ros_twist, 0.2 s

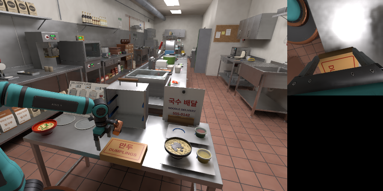R 276 -360 67, 4 -1 -100, 98 -22 4, 106. Base. Camera -412 -630 634, 93 5 -36, 6 -100 1

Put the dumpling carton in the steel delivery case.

twist: {linear: {x: -0.122, y: -0.062, z: 0.054}, angular: {x: -0.13, y: -0.48, z: 0.00}}
gripper: {position: 0.072}
cmd_vel: {linear: {x: 0.000, y: 0.000}, angular: {z: 0.00}}
